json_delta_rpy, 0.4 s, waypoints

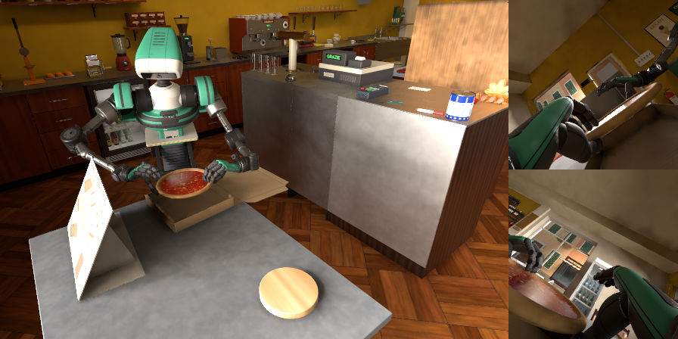R 639 -95 921, 71 55 -45, 35 27 89, 96, tips 16 -9 122, 21 105 124, 4 107 126, -13 107 122, -28 104 102. L 627 101 891, 25 -78 -57, -17 55 -82, 20, tips 13 -30 124, 21 -65 125, 4 -65 124, -13 -64 121, -28 -64 109. Base. Camera 1800 -50 1532, -85 26 -46, 30 95 -3

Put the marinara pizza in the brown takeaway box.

{"right": {"position": {"x": 4.2, "y": 11.6, "z": -10.5}, "rotation": {"roll": -1.5, "pitch": 1.7, "yaw": 0.2}, "thumb": {"thumb_x": 0.5, "thumb_y": 0.9, "thumb_z": 0.6}, "index": {"index_x": -0.1, "index_y": 0.1, "index_z": 0.2}, "middle": {"middle_x": 0.0, "middle_y": -0.2, "middle_z": -0.2}, "little": {"little_x": 0.1, "little_y": 0.0, "little_z": 0.2}}, "left": {"position": {"x": 0.7, "y": 8.4, "z": -9.5}, "rotation": {"roll": 0.1, "pitch": 0.0, "yaw": 0.3}, "grip": 0.05, "thumb": {"thumb_x": 0.9, "thumb_y": -3.2, "thumb_z": -1.1}, "index": {"index_x": -0.5, "index_y": 2.2, "index_z": 0.0}, "middle": {"middle_x": 0.0, "middle_y": 0.6, "middle_z": -0.2}, "ring": {"ring_x": 0.0, "ring_y": 0.1, "ring_z": 0.0}}}
